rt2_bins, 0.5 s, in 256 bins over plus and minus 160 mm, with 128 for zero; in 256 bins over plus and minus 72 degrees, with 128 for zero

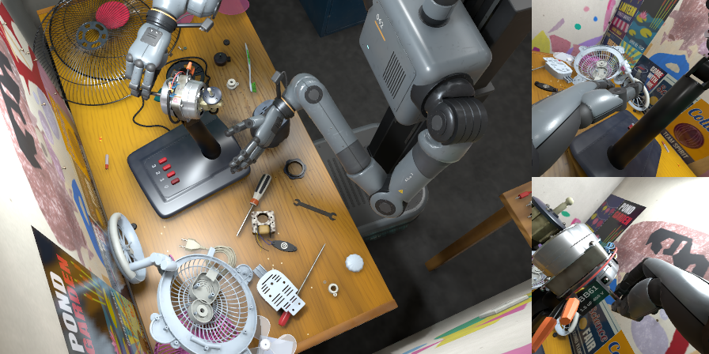R 692 -54 395, 42 36 -84, 50 67 54, 1, tips 17 38 124, 24 55 124, 6 56 124, -13 42 57. L 519 0 179, 85 -34 -41, -33 -94 8, 49, tips 80 -71 94, 32 -134 106, 6 -139 114, -20 -126 112. Base. Camera 675 587 1384, -16 -35 -93, -94 33 4

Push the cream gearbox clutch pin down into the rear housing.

0 128 128 128 128 128 128 255 128 128 128 128 128 128 128 128 128 128 128 128 128 128 128 128 128 128 255 119 141 136 124 171 150 128 185 142 132 164 144 128 128 128
